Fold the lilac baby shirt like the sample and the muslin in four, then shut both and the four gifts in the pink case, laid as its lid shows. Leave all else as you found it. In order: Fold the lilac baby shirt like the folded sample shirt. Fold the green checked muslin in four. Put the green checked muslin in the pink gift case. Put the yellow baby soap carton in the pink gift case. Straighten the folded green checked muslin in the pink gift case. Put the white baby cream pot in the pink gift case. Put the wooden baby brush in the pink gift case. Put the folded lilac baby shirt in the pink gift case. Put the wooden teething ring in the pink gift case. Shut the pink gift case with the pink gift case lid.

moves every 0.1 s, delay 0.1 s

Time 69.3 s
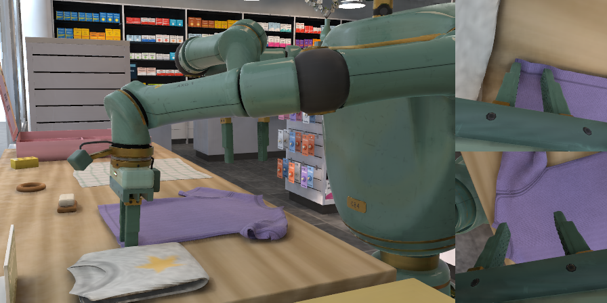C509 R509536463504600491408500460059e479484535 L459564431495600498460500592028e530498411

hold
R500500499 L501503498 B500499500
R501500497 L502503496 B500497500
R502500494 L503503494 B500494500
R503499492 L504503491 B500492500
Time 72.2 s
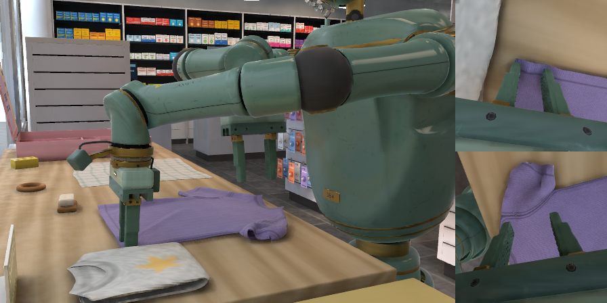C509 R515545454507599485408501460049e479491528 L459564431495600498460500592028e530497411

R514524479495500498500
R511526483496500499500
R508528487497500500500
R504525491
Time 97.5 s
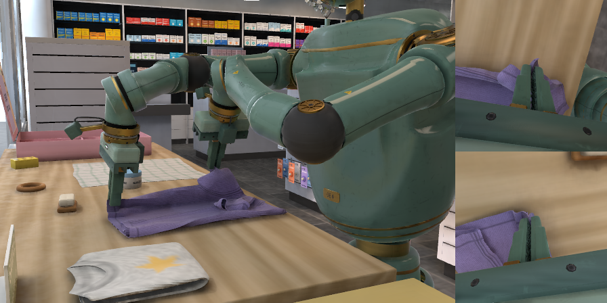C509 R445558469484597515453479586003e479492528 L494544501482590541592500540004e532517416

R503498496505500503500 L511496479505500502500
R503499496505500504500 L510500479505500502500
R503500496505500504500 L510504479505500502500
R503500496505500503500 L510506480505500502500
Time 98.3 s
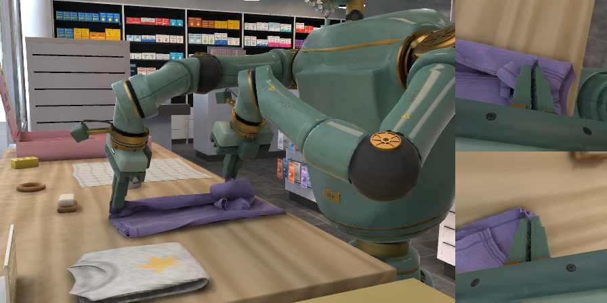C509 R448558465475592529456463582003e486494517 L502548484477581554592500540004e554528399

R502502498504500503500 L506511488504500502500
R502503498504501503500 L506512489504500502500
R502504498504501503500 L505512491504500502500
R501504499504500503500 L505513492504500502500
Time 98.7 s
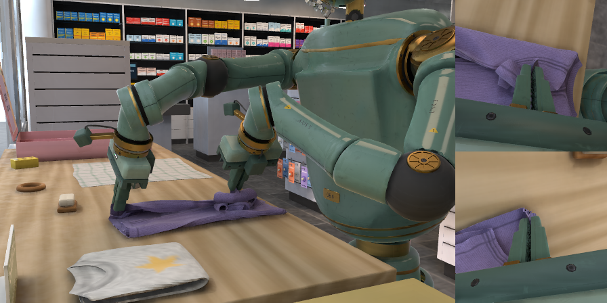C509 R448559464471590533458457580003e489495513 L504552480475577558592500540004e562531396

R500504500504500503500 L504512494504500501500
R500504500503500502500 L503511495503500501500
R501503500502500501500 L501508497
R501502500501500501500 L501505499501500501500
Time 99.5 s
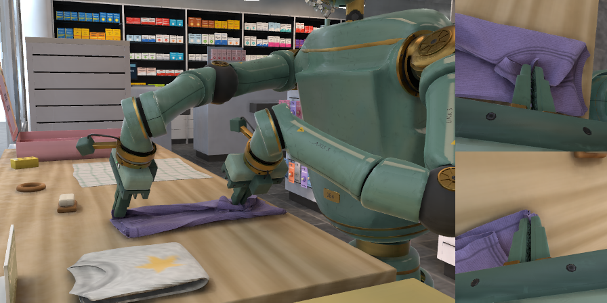C509 R448561464468587538460451578003e495498508 L505558477473573562592500539004e571536395

hold
R500498500499500500511 L500499500500500500512
R500497499498500499523 L500498499500500500526
R501497497495499498500 L501496498
R502496496493499497500 L502496498500500500510
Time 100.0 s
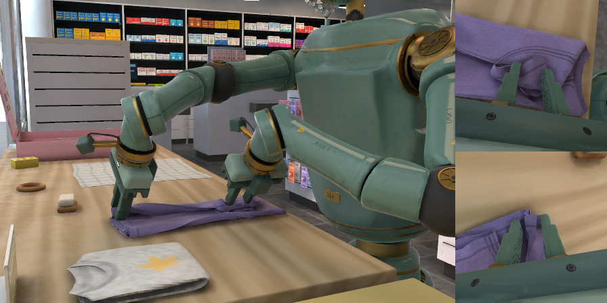C509 R448561464468587537460452578026e494498509 L505558477473573562592500540029e571536395

R503496496493499497500 L502495497499500499500
R504498494493500497500 L503494496497500498506
R505498493492500497500e491492509 L504491493493500497500
R505497492492499496503 L505488491491500496505
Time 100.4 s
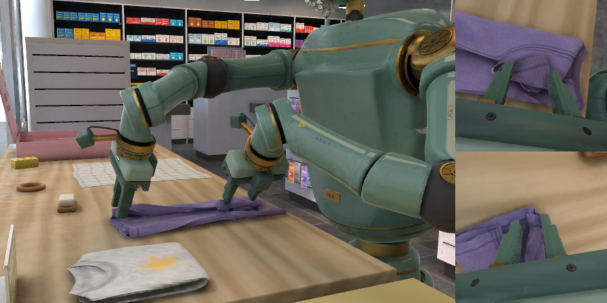C509 R449560461472592527457463582026e488494514 L506556475474576560592500540045e569532393

R504495493493499497500 L505484488488500495500
R505494493494500497500 L506482487486500494505
R505487496494500496500 L506478485484500493500
R505480498493499495500 L507475485484500493504
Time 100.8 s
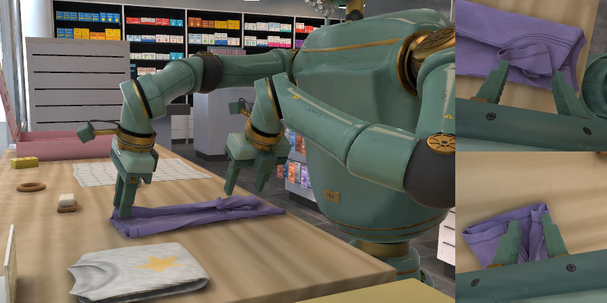C509 R451559458476595519455472585029e486493517 L508550471479585548592500540055e563524391

R506472502492499493500 L507474486484501493500
R507469504491500492500 L506477488485501493500
R504479504494500495500 L503485493490500495500
R501492502497500498500 L502494498
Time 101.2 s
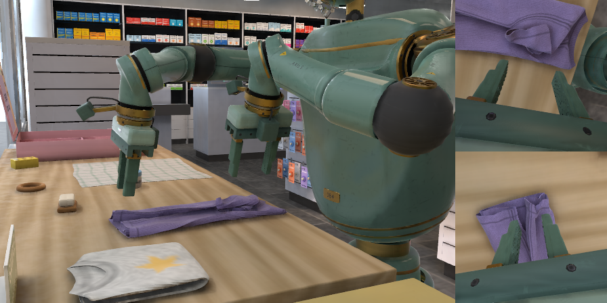C509 R453548459485599507453486587029e481486525 L511540465488595527592500539059e553506390

R501499500 L501499499499500499500
hold
L500499501
R503500501500500499500 L501500503499496499500
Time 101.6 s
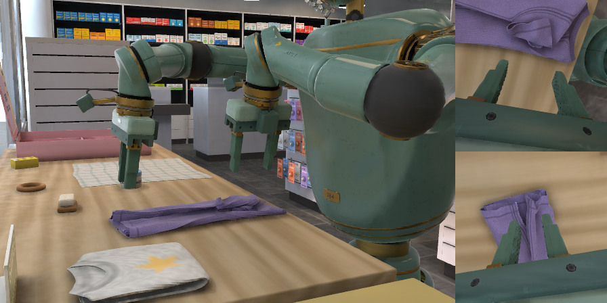C509 R454546459487599505452489587029e480485527 L511539464490597524592500540059e551503390

R506500502 L501501504499492498497
R510500503499501498500 L501502507499487497500e492498505
R512500504498502497500 L501502509499484497500
R513501505498502497500 L501503510498482496500
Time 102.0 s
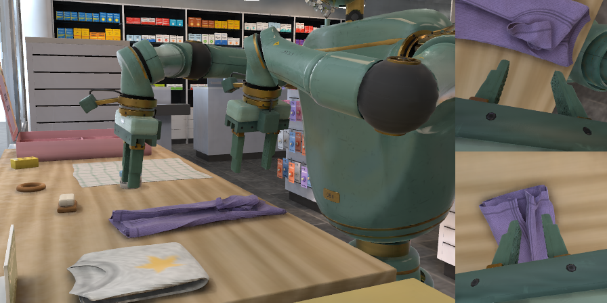C509 R457547460489599504453491588029e478485529 L511540466490597521585497552056e548502392

R514500505498501497503 L501503510498482496495
R514500505498501497500 L502503510499482496500
R514501505498501497500 L502503510499481496500
R513502505498501497500 L501503510499482496500
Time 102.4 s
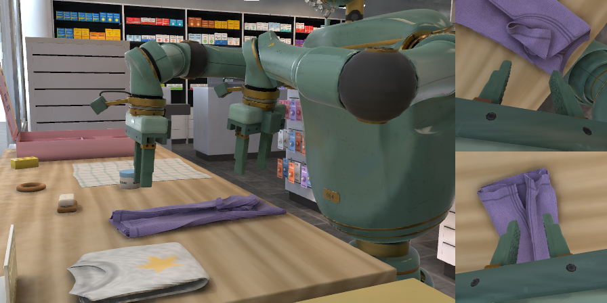C509 R461547462493600502454495589032e477485533 L511541470491598516571495570051e544498395

R513502504499501497500 L501503510499482496496
R513503504499501498500 L502503510499482496500
R513504504499501499500 L502504509498481496500
R513505505 L502505509498481496500e490494511
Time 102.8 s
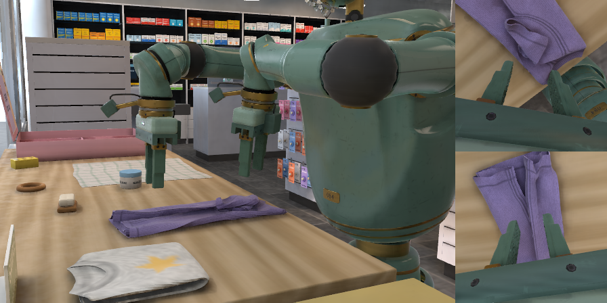C509 R467548463496600500455499589032e475485536 L512543474493599512549493587047e540494399

R512505505 L502505509499482497497e491496510
R512505504500500499500 L503506509499482497500e491496510
R511506504 L503506508498482497500e491494510
R511506504 L502506508498481497500
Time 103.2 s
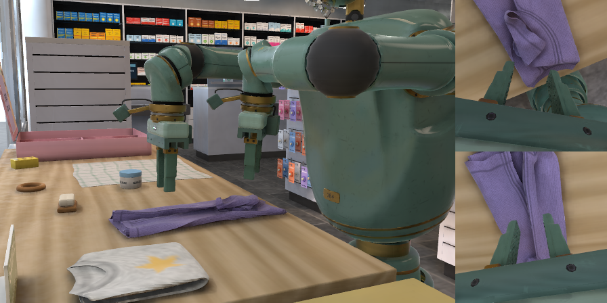C509 R472551465497600499456500590032e474486539 L513546478496600508520493598044e534491404

R511507504 L502507508498481498500
R510509504 L503508508499482498500
R508510504 L503509507499482498496
R506511502 L503510507498481498500
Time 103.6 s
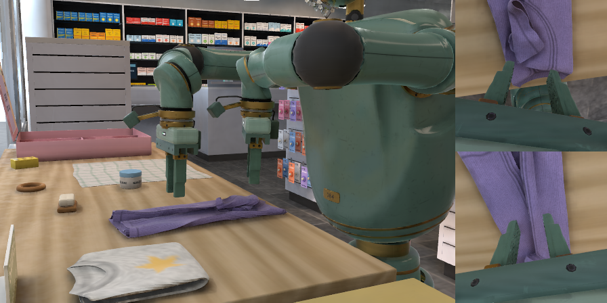C509 R476554467497600499456500590032e474487540 L513549481498600504493496600044e531489409

R505511501 L503511508498481499500
R503512501 L503516508498482499500
R501513501 L503521506499484498500e494511511
R500511500 L502522504499490499500e497517506
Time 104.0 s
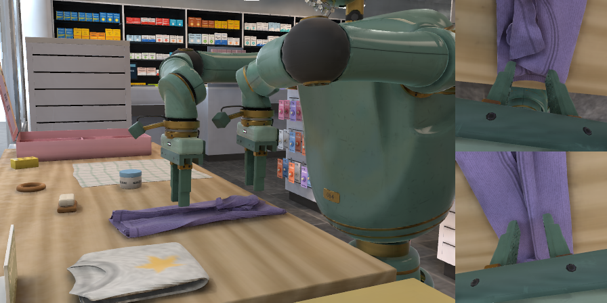C509 R478559468497600499456500590032e474490540 L514554483499600501469499595040e529488413

R500508500 L501520502
R501507500 L501516500
R500508501 L501512500
R500507500 L500507500
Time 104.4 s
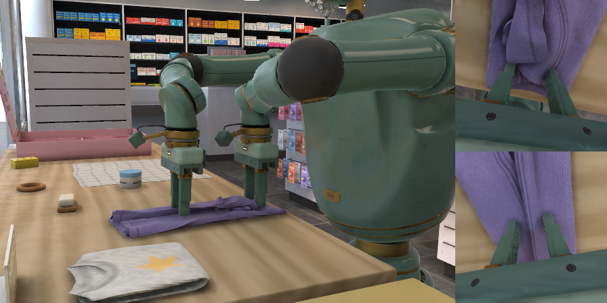C509 R478563468498600499456500590032e474492540 L515562484500600500461500592040e528494415

R500505500 L500505500
hold
hold
hold
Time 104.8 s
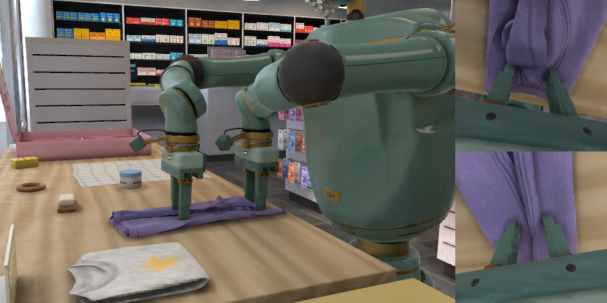C509 R478565468497600499456500590032e474493539 L515564484499600499461500592040e528495415

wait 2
R500502500500500500507 L500503500501500499506
R500501500500500500513 L500502500501500499513
L500502499500500500500
R500501500500500500507 L500502499500500500507
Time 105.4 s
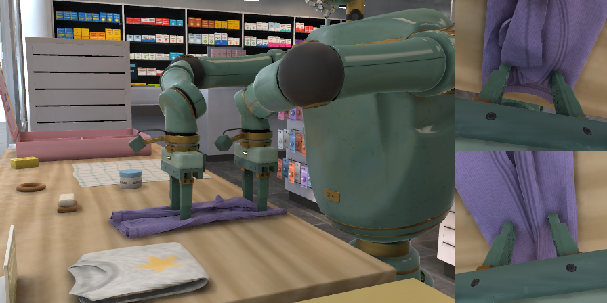C509 R478565468497600499456500590044e474493539 L515564485500600500461500592052e528496415

hold
R501501500500500500506 L500502499500500500508
hold
R500501499500500500507 L501502499500500500507
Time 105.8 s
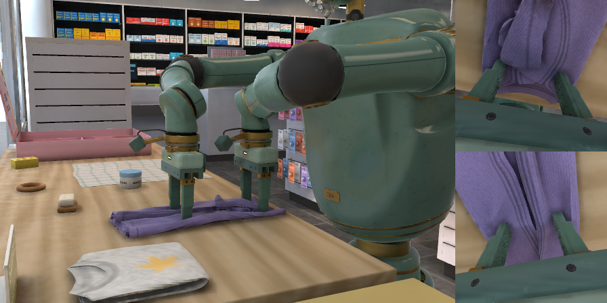C509 R478565468497600499456500590056e474493539 L515564484500600500460500592066e528496414

hold
R501501500500500500507 L500501500500500500507
R501501500
R500501500500500500507 L500502500500500500507
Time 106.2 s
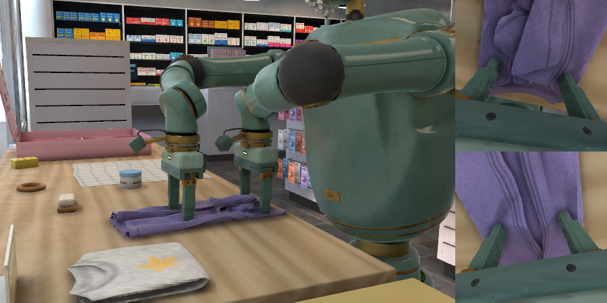C509 R478565467497600499456500590069e474493539 L515564484500600500460500592079e528496414

hold
hold
R501501500
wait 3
R500501500500500500507 L501501499500500500507
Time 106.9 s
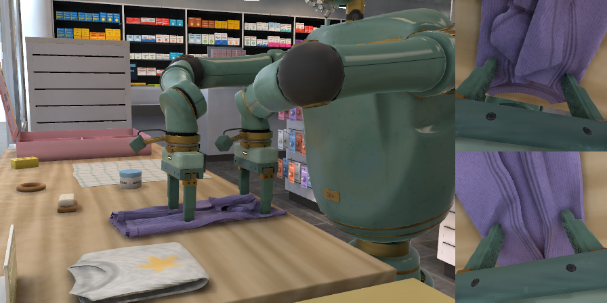C509 R478565467497600499456500590076e474493539 L515564485500600500460500592085e528496414

hold
hold
L500502500
R501501500500500500507 L500502500500500500506
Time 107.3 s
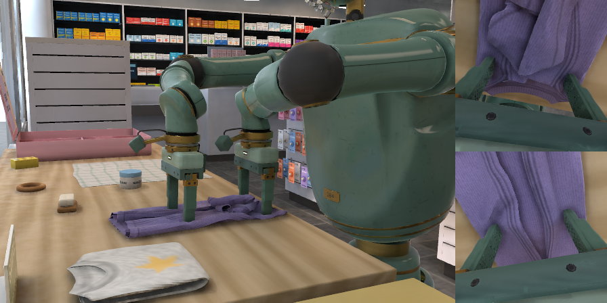C509 R478565467497600499456500590083e474493539 L515564484500600500460500592091e528495414

hold
L500501499
hold
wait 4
R501492500 L501493499
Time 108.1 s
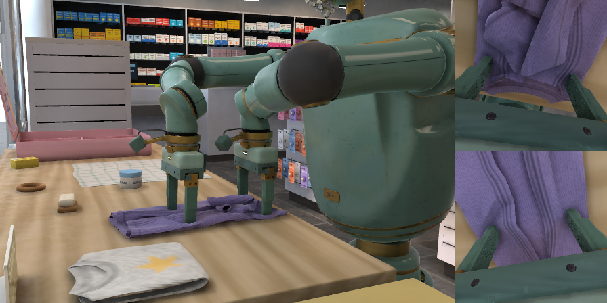C509 R478565467497600499456500590089e474493539 L515564484500600500460500592097e528495414

R500482500500499500497 L500484498500501500497
R495473503499495500500 L498474494500504500500
R491469507499490500495 L497469489501508501494
R487475509498486499500 L495475482501512501500
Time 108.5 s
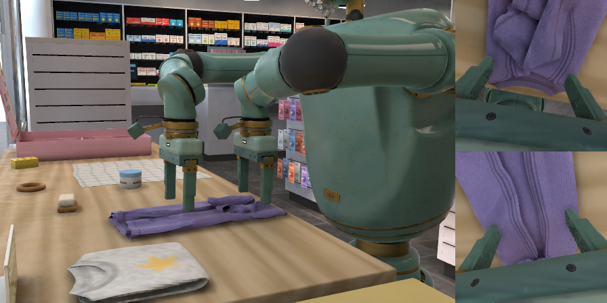C509 R476555469497600498449501586081e473488542 L514555482499600501465499594088e530489411

R484483510498483499495 L493484476501515501494
R482489511498482500500 L492490473501516501500e518507475
R482491511499482500494 L492492472502517501493
R483492511499482500500 L492493472502517502500
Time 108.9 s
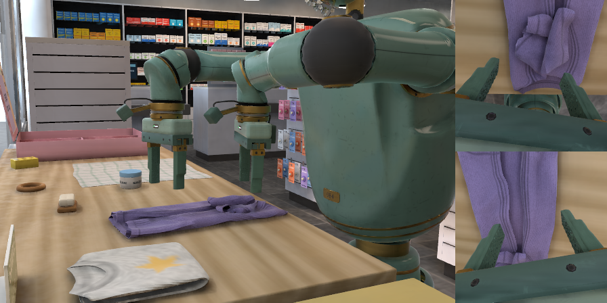C509 R469549473499600494429503571070e472488549 L510549471498600504488496599075e537490401

R483491511498482499495 L492492473501516502493
R484492511498482499500 L492492474501516502500
R484492510498482500495 L492492474501516502494
R486494506498482501500 L491493474501517502500
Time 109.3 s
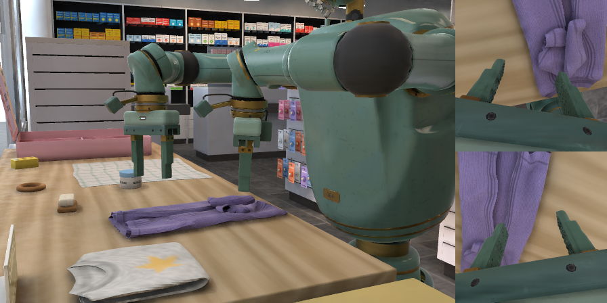C509 R462546477502600492413506549060e471490554 L507546460496600507512494599062e545492393

R488496504498482501496 L489494476501517502495
R490497501498482501500 L484496480501516502500
R491498499498482501496 L480497483501516502496
R492499497497483502500 L477499487501516503500
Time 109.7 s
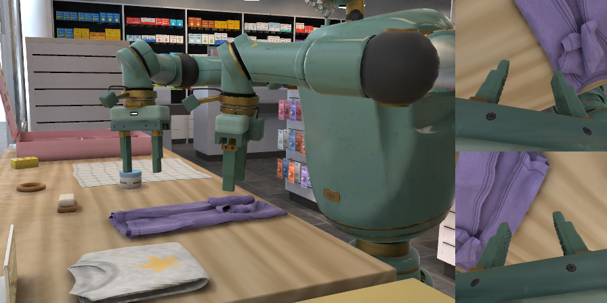C509 R457545478504599489403506524052e471492555 L500544451496599510536492593053e549494390

R493500496497483502496 L474501490501517504496
R494500495497482502500 L472502491501517504500
R495500494497482502496 L472501492501516504496
R495501494497482502500 L472501492501516504500e491513509
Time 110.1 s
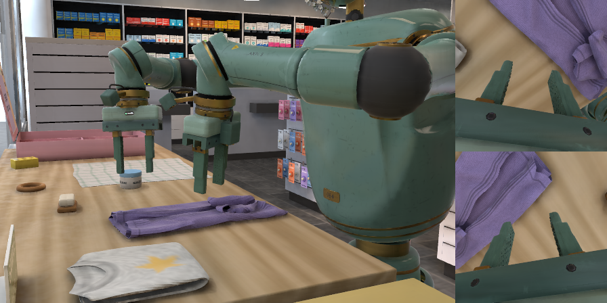C509 R454545476505599486400505502044e471494554 L490545447494599513555492583044e548498392

R495501493496482502496 L472501492500516504495
R495502492496483502500 L472502492500516504500
R496501492497483502496 L472501492501516504496
R496501493497483502500 L472501492501516504500
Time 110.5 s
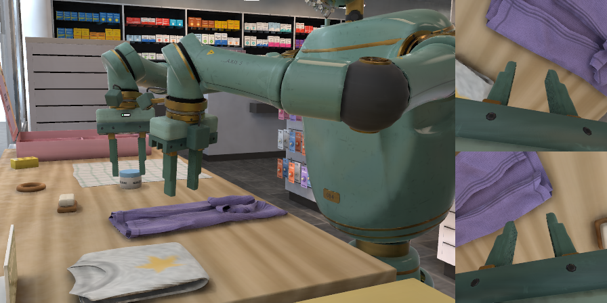C509 R452545472507598482404502473036e472498550 L477545443493598517575494565036e542503397

R496501493497483502500 L473501492501516504500
R496501494497486502500 L477501494501513504500
R498500496498490502500 L484501496500509503500
R500500498499494501500 L492500499500505502500
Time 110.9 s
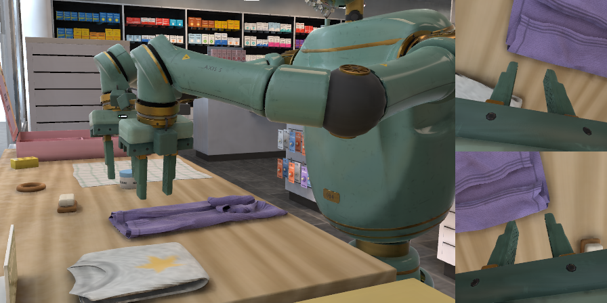C509 R450546469509598480412498453036e472500548 L467546440492598520587497550036e538504403

R500500500499498500497
R500500500500500500500
hold
R501499500
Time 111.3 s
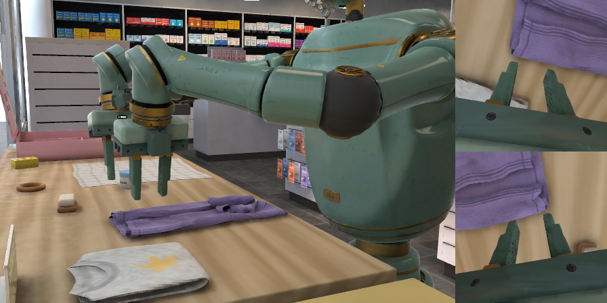C509 R450546469509598480413498452033e473500547 L466546440492598520588498548036e538505403

hold
hold
R502504499 L499504502
R502510497 L497510504
R503518494 L495517507
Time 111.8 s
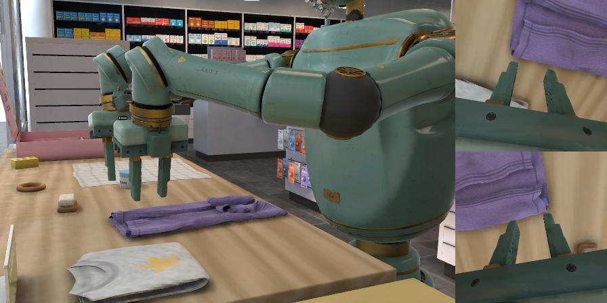C509 R450547469509598480412498452033e473501547 L466547441492598520588498548036e537505403

R503522493 L495521508
R504525492 L495523508
R504524493 L495523508
R503520495 L497520506
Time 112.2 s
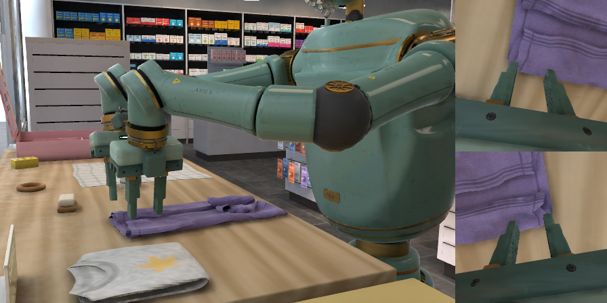C509 R452557466509598480413498452033e474505545 L464556444492598520588497548036e536510407

R501515497 L499515504
R501511498 L500510502
R501508500 L500508501
R500506501 L500506500500500500497
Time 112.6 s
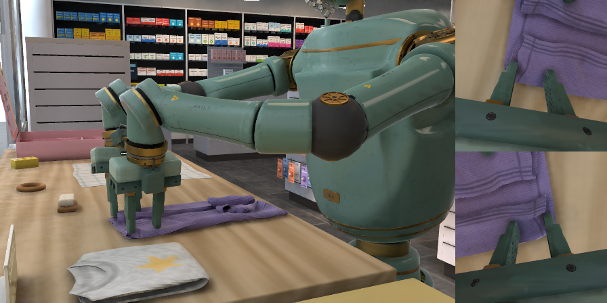C509 R452564464509598480413498452033e476510543 L463563445492598520588498548036e535514409

R500505501 L501505500500500500496
hold
hold
hold
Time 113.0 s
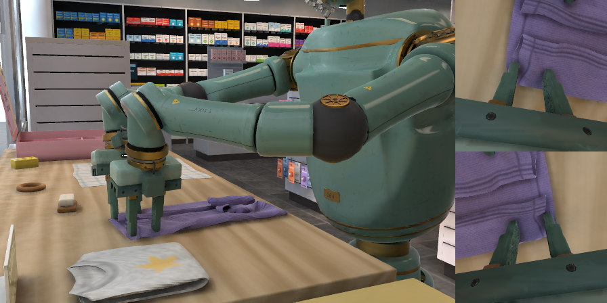C509 R452564464509598480413498452033e476510543 L463564446491598520588498548032e536514410

hold
L500503500500500500503
hold
hold
L501503500500500499497
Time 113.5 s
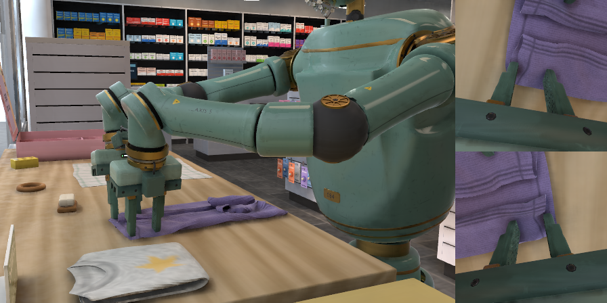C509 R452564465509598480413498452033e476510543 L463564446491597520588498548034e536514409

R500503500500500500497 L501503500500500499495
L500503500
R500503500500500500497
hold
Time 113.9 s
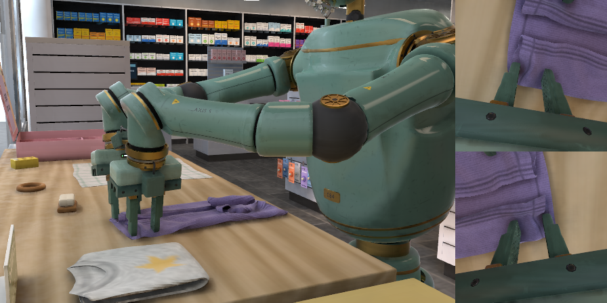C509 R452564464509598480413498452028e476510543 L463564446491598520588498548030e535514410

R499502500500500501497 L500503500500500500495
hold
L500503499
hold
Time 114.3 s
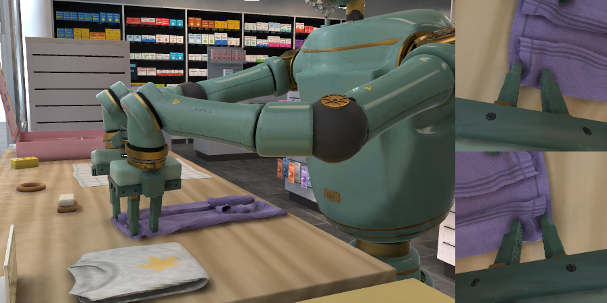C509 R452564464508598480413498451025e476510543 L463564446491598520588498548025e536514410

R499503500500500500495 L500503499500500500495
hold
hold
hold
R499502500500500500495 L500503499500500499495
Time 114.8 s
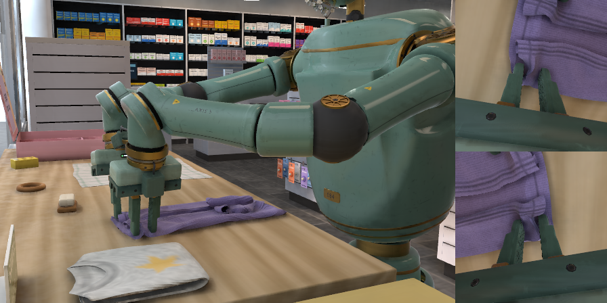C509 R452564464509598480413498451020e476510542 L463564446491597520588498548021e536514410

L499503499
hold
L500503500499500500497
hold
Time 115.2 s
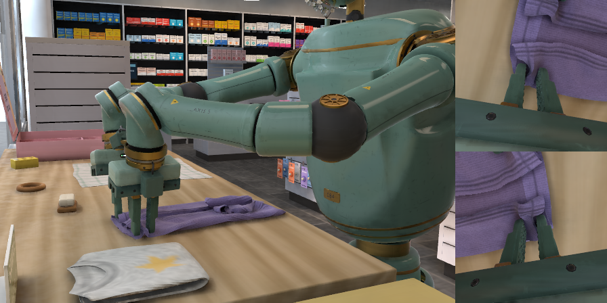C509 R452564464509598480413498451016e476510542 L462564445491598520588498548013e535514410

hold
hold
R499503500500500500495 L500503500500500500497
hold
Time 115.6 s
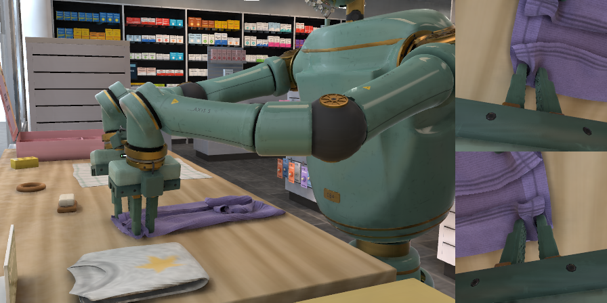C509 R452564464509598480413498451015e476510542 L462564445491598520588498548011e535514410

hold
hold
R499502500500500500494 L500503499500500500494
R499502500500500500494 L499503499500500500494
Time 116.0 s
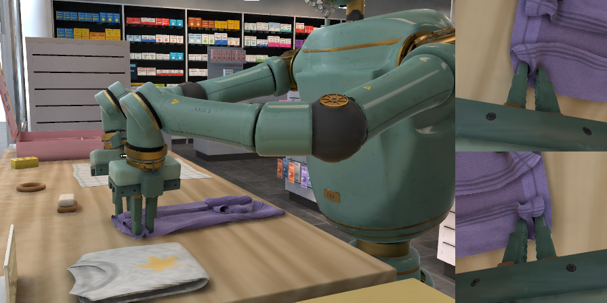C509 R452564464509598480413498451004e476510542 L462564445491598520588498548005e535514410

hold
hold
hold
L500503500500500500490
hold
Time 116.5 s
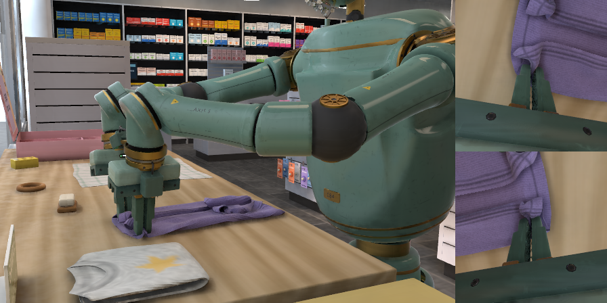C509 R452564464509598480413498451004e476510542 L462564445491598520588498548004e535514410

hold
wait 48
R499501500500501501500 L499501500
R498500500 L498500499
R497498500 L497498499499501500500
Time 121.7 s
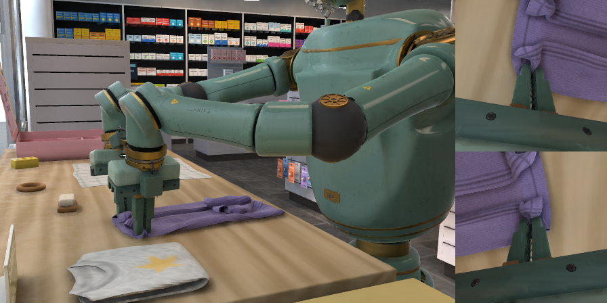C509 R451564464508598480412497452004e476510542 L462564445491597520587498548004e535514410

R496496500500501501500 L496496500499501501500
R493496500499501502500 L493495500499501502500
R490496499499502503500 L489496499499501503500
R486497499499502503500 L484497497498501504500
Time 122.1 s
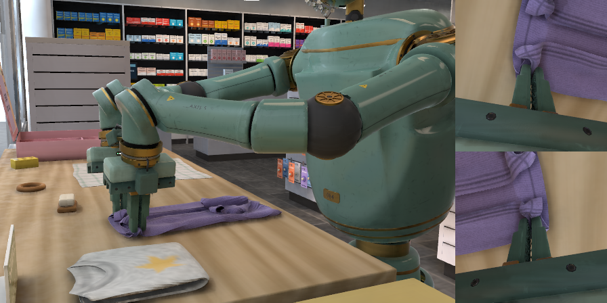C509 R449563464506598479412496453004e476509542 L459562445490598519588500547004e534513411

R483498498499503503500 L481498497498502505500
R482498498498503504500 L480498497497502505500
R483498498498503504500 L481499497497502505500
R486498500498503503500 L485498498498502505500
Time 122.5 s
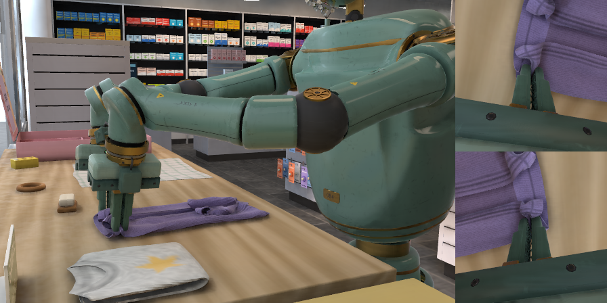C509 R441562463500597477410490457004e476508540 L450562443484597516589508544004e530511417

R491497500498502502500 L490497499499501504500
R496493501499501502500 L495492500499501503500
R500487501500501502500 L500487501
R503481502e496489507 L503481502499500501500
